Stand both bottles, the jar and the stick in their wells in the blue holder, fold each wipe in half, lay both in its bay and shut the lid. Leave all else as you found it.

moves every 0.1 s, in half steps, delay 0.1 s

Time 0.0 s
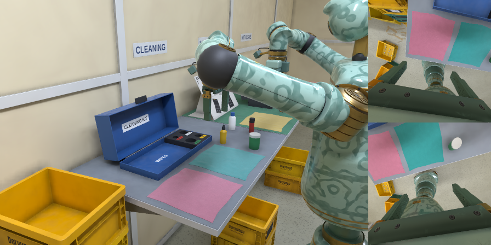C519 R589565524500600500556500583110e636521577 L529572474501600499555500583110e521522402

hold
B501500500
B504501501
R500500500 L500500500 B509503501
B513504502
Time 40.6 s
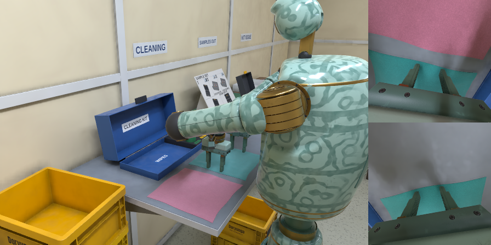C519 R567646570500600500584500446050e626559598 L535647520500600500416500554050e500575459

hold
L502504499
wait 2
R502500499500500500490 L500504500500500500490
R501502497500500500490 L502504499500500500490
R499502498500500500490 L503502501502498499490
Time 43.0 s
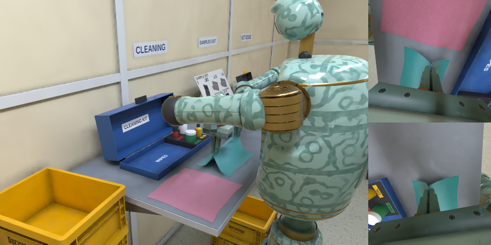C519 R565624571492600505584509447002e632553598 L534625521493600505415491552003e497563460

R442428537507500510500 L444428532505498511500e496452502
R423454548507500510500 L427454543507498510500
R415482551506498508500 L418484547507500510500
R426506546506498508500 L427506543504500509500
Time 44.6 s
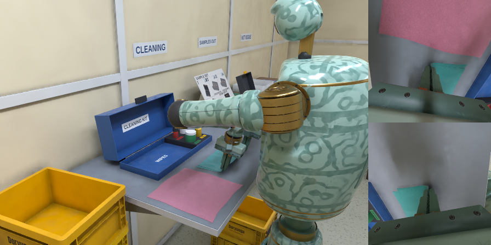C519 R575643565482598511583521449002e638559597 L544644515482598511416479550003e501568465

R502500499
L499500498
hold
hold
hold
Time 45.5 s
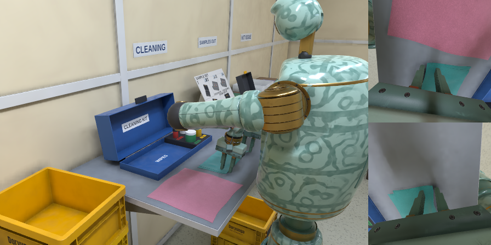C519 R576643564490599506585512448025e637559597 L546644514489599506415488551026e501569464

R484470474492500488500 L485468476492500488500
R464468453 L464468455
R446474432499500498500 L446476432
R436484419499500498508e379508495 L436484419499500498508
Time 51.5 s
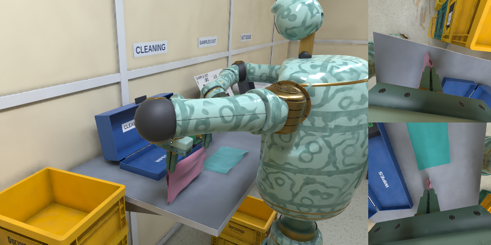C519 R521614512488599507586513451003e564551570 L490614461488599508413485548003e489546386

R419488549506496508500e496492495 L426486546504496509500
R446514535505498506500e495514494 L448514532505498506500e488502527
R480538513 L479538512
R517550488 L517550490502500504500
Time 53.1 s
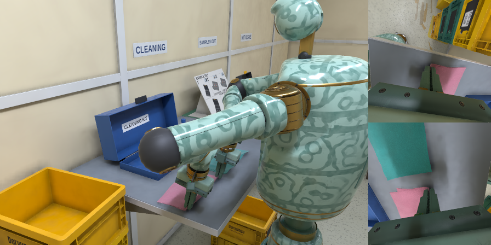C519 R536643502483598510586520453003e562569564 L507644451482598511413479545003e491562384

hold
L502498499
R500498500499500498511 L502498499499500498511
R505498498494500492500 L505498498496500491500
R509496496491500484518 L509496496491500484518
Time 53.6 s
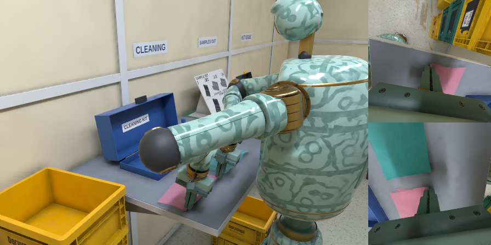C519 R536643502484598510586519453014e563570564 L507644451483598510413480546014e491561384

R509486496489500481500 L508488494487500482500
R511476500487500482500 L511478500487500482500
R519470522 L521470523e482484534
R530468548498500496500 L533468549498500496500e474486564
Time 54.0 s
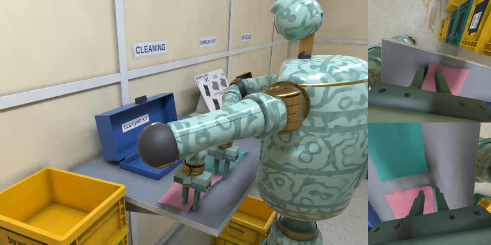C519 R538641501496600502588505452026e564569567 L509641450495600503412494546026e490559386

R545476572 L546474574499502498500e470500594
R554484586500502500503 L554482587500502500503
R556488591 L557488593500502500500
R558490590502502499503 L557490593500502500503
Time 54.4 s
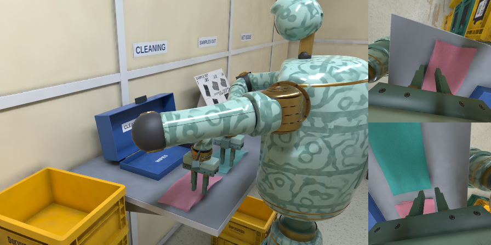C519 R547635516497600501588503452029e576564580 L517636465497600502412496547029e484559405

R557492588502504499500 L559490592500502500500
R556492591501504502503 L559490592501502502503
R556490591 L559490592503504501500
R558490590502502499500 L559490592
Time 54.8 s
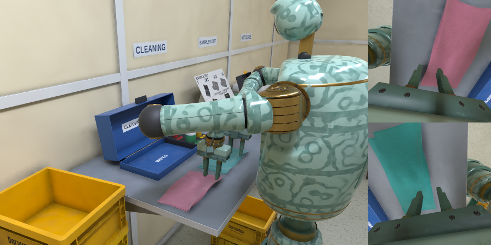C519 R559633536496600501586504450035e598559594 L530634485496600502413496549035e485562433

R558490590502502499500 L556490591
R554492587502502499500 L555492589500502500500
R547494575502502499500 L548492577
R536494561 L538492560503502501500
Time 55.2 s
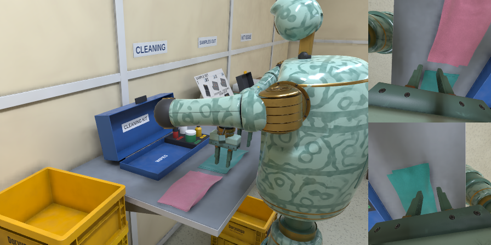C519 R571631555496600502586505449035e626554598 L542632506496600502414496550035e493563456

R521496532 L519496533
R507498510
hold
L497500499
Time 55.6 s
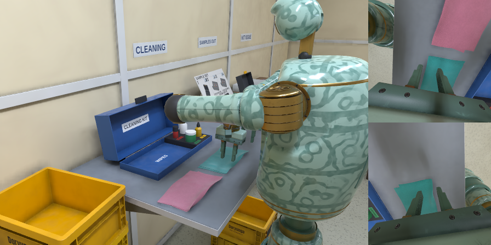C519 R576630564496600502586505448035e637553597 L547631514495600502414495551035e499563463

R502504499 L500502500
R502522499 L500522500500498500500
R502542499500496500500 L499542498500496500500
R501552502501494502500e486510502 L500554496500496500500
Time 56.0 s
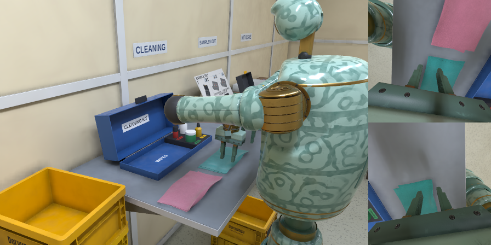C519 R576633564496600502586505448035e637554598 L547634514495600502414495550035e499564463

R502554504501496502500e483512501 L500556496500496500500
R503544501500498500500 L501544497
R504530498 L501530497
R502514499 L501514497
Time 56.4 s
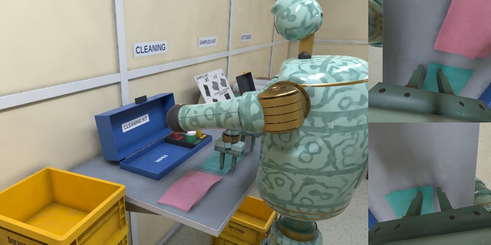C519 R577645564496600502587505451035e633557598 L547646513495600502412495548035e501572463

hold
hold
L500502500
R495502504 L495502502
R492502506500500500489 L491502504500500500489
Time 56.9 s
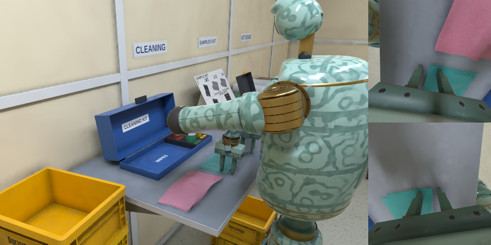C519 R577646564496600502587505451035e633557598 L547647513495600502413495548035e501572463

R487502506 L486502508
R486502504500500500490 L488502508500500500488
R485502505500500500490 L487502510
R486502504500500500493 L489502509500500500494
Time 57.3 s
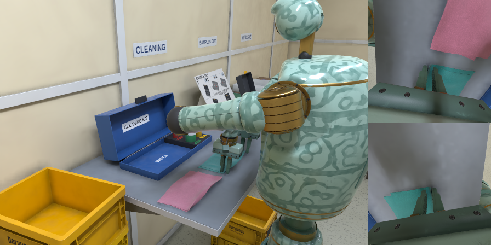C519 R574646565496600503587505451014e631557598 L545646514495600502413495548012e500572462

R490502502500500500493 L492502508502500499494
L496502506
R496502502
hold
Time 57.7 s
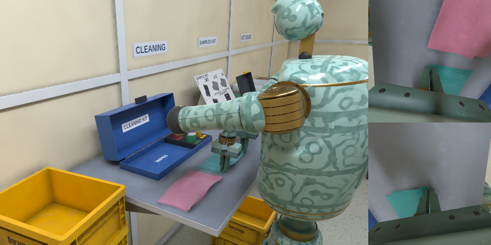C519 R573645565496600503587505451005e630557598 L544646515496600503412495548005e500572462

hold
R491468509502500504500 L488468508502500504500
R481434515503500507500 L479434512503500507500
R476412515505500511495 L474412511506500508495
R473402514507500510500 L471402509507500510500
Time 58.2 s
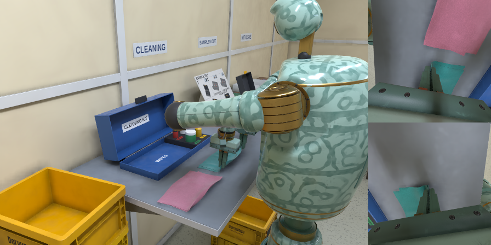C519 R570636568492600504587509451003e633553598 L541637517492600504413491548003e498563462

R462402513507500510500 L459402507505500511500
R448410510506500508500 L448410506505500511500
R433422506506500508500 L431422502505500511500
R419432501507500510500e437462502 L418434497505500511500
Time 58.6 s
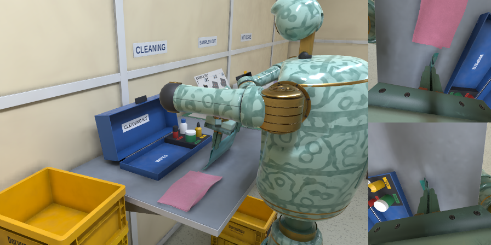C519 R563618570486599508586516451002e633548598 L532619519485599509413483547002e495551460

R408448495507500510500e423466499 L409450492507500510500
R402464491507500510500 L401462489507500510500
R397476491508500512500 L395474490505500511500
R395480496508500512500 L395480494505500511500
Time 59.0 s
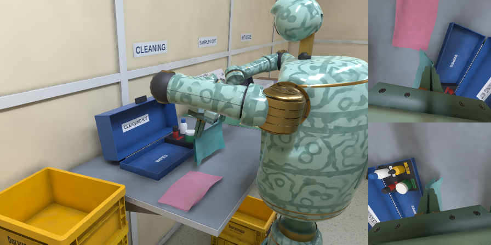C519 R543606569479597512584524452002e617541598 L513607518478597513415475546002e489542449

R395486501508500512500 L397484500505500511500
R396490507508500512500 L395488505508500512500
R396496513507500510500 L393494510507500510500
R396500518504500509500 L395498516504500509500
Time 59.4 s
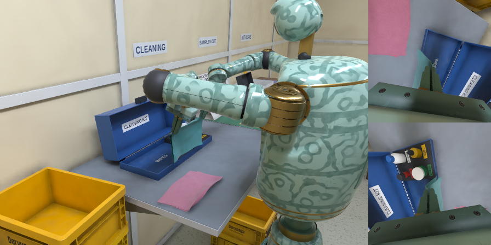C519 R517603569471594518582534454002e594540592 L487604518471594518418466545002e486540439

R396504522503500507500 L395502520503500507500
R396508527 L397506524
R398512532 L398510528
R403516539 L402514535
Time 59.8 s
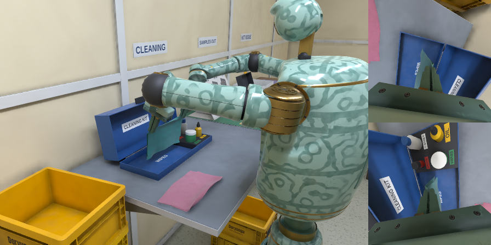C519 R497604573469593519581536454002e582543586 L467605522468593519419463545002e486543440

R407524548 L408522543
R421534548 L419532545
R465554524 L463552521
R514568496 L512568492
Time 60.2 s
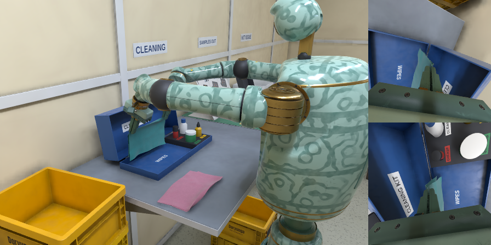C519 R477609581469593518581536454002e566549573 L447610530469593519419464545002e491549453

R547568477 L544568476
R559564469 L558564468e483532457
R562564468 L561562464
R563562465 L563562463
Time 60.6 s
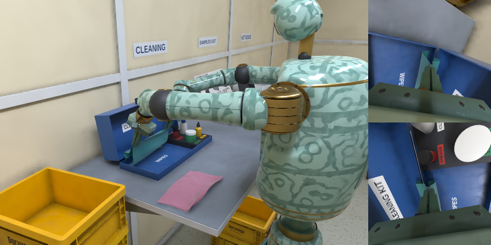C519 R483623578467593519581538455002e571555577 L453624526467592519419462545002e489556447

R565562464 L563562463
R565560464 L563558463
R561556466 L559554465
R553548472 L552548470
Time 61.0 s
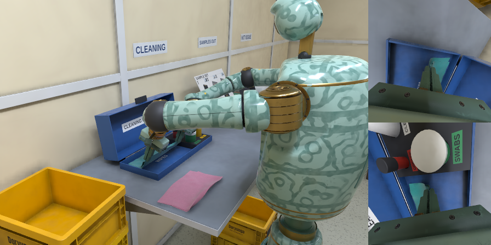C519 R496636570467593519581538454002e578560583 L466637518467592519419462545002e487562440

R532528484 L531530482
R513510494 L512510492
hold
hold
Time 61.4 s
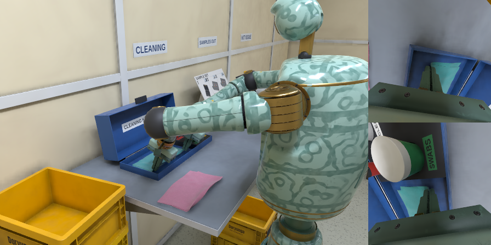C519 R503642566468593519581538454002e581563584 L473643514467592519419462545002e486565437

R504498498500500500512 L502498499500500500512
R504496498500500500524 L504494498500500500524
R504486498 L504484498
R505474496 L505474496
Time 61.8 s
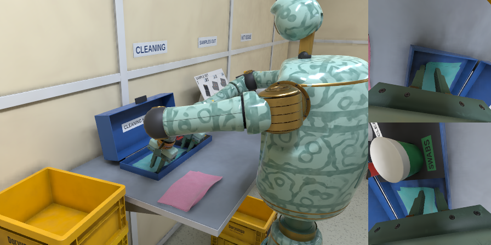C519 R504642566468593519581537454026e581563584 L473643514468593519419462545026e486565437

R510456483499500498500 L512458482499500498500
R518446466498502496500 L519446465496500495500
R530454440496502491500 L532454440494502492500
R541470416492502488503 L546472416492502488503
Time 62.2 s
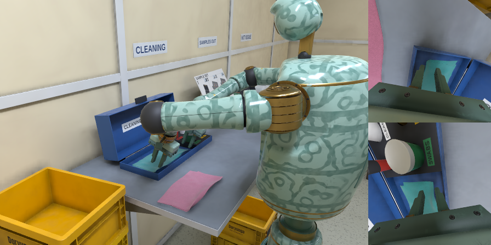C519 R506634562469593519581536454026e582558586 L475635510469593518418464545026e484559433

R546486403492502488500 L552490405492500488500
R549498399492500486503 L555498401492500486503
R550502401492500486500 L555502401492502486500
R549500399492502486503 L555502401490502487503
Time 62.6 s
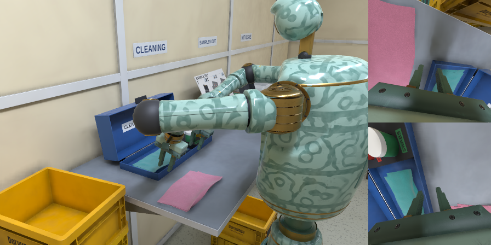C519 R515630543477596514583527451032e578555583 L486631491477596514416473547032e483555417

R551500398492502486500 L555502401490502487500
R551500398492502486500 L554502399492500486500
R550502401492502486500 L556504399492500486500
R547500405492500488500 L553502404490502487500
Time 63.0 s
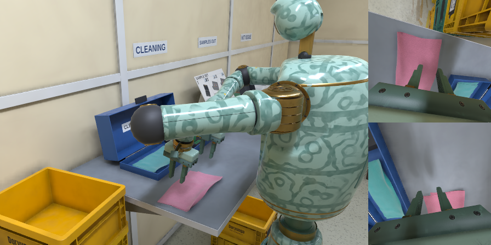C519 R526630521487599508584515449035e570557576 L498631470486599509415484550035e485554400

R541500416493500490500 L546502416490502487500
R532500435494502492500 L537500435493500490500
R519500465 L523500463
L508500488
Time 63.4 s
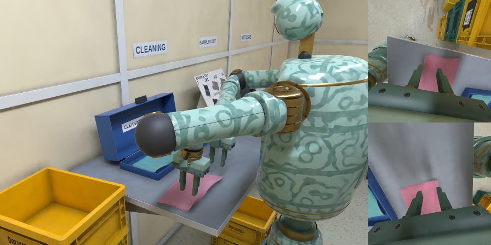C519 R535630503495600504585507447035e562560567 L508631452495600504414494551035e490554385

R500500500499500498500 L502500499497500499500
hold
hold
hold
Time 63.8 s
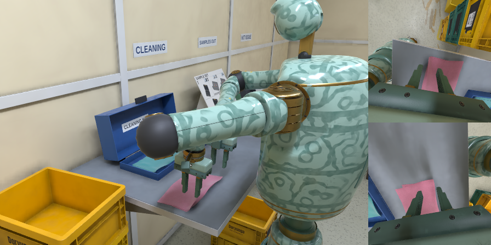C519 R536631501496600503585505447035e562561566 L509631451496600502414495551035e490554384

hold
R501522502499498498500 L500522500
R499544503497498497500 L500546500
R499554503497500497500 L500556500
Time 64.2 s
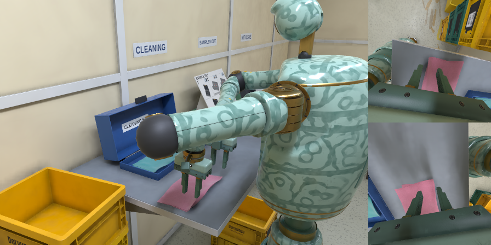C519 R536632502496600503585505448035e562562566 L509633450496600502414495551035e490555384

R499554503498502496500 L500554500
R499544503499500498500e507534497 L500544500
R498528501 L502530499
R501514502 L502514499
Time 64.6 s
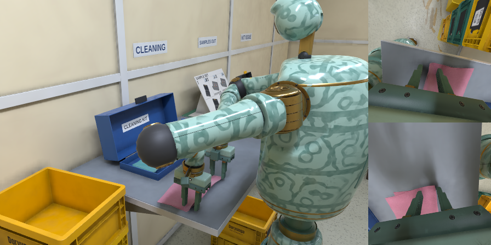C519 R535644502499600501585502448035e563569565 L509645450496600502414495551035e489561387

hold
hold
hold
R504502498
R511502495
